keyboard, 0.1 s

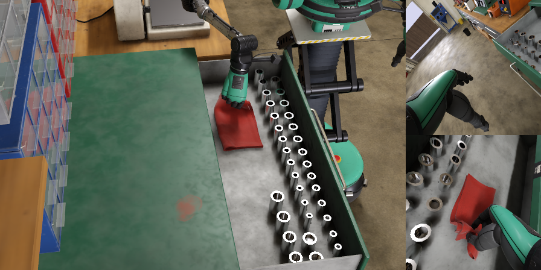R 113 1131 1209, -5 91 42, -15 41 -90, 0, tips 17 36 124, 16 57 124, 6 45 62, -10 43 56, -22 42 51. L 535 881 1040, 0 100 0, -13 0 99, 96, tips 15 12 123, 21 -106 124, 4 -106 125, -13 -107 122, -28 -104 102. Camera 1181, 0 73 68, 100 0 0

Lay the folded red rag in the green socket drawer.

R> a1 f5 s6 k2
